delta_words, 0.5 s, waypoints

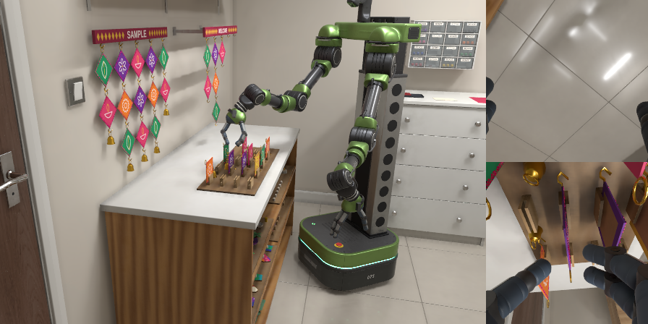R -40 515 1780, -12 87 -49, 97 0 -24, 29, tips 0 -23 146, 12 23 147, -12 22 146. L 431 790 1492, 0 100 0, 93 0 37, 126, tips 0 75 145, 12 -74 147, -12 -74 147. Base. Camera 1423, 0 32 95, 100 -1 0

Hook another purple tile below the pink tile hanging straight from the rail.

R down 50 away 1 close 19t500512500i500490500m500492500 L right 0 tipaway 0 B500501500
